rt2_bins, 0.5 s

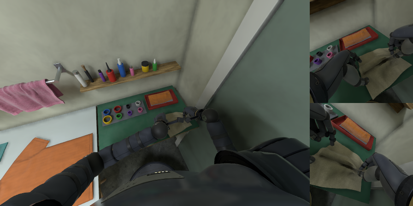R 397 -293 27, -1 7 -100, 100 5 -1, 0, tips 15 45 123, 16 59 124, 7 45 62, -10 43 56, -22 42 51. L 387 -158 39, -1 -36 -93, -100 -3 2, 38, tips 15 -10 124, 15 -83 125, 6 -44 74, -9 -40 66, -21 -39 59. Base. Camera 122 -17 652, 58 -14 -81, -23 -97 0

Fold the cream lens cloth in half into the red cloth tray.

0 130 128 145 128 128 128 255 128 128 128 128 128 128 128 128 128 128 128 128 128 128 128 128 128 128 128 128 128 155 128 128 128 128 128 128 128 128 128 128 128 128 128 128 128 128 128 128
